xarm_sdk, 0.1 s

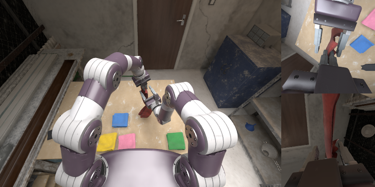R 530 -36 1161, 90 43 -1, -41 87 -26, 60. L 530 -26 1190, 11 -23 -97, -42 87 -26, 7. Base. Head 0 52. Camera 19 0 1783, 62 0 -79, 0 -100 0
right.set_servo_cartesian([529.7, -35.5, 1161.4, -91.2, 75.1, -65.9])
right.set_gripper_position(545)
left.set_servo_cartesian([530.3, -26.4, 1189.5, -165.0, 0.0, -154.4])
left.set_gripper_position(63)
base.move(0.0, 0.0, 0.0)
head.move(0.0, 51.9)

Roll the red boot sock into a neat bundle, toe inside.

right.set_servo_cartesian([529.1, -36.6, 1160.4, -91.2, 75.1, -65.9])
left.set_servo_cartesian([530.3, -26.4, 1189.7, -165.0, 0.0, -154.5])
left.set_gripper_position(62)
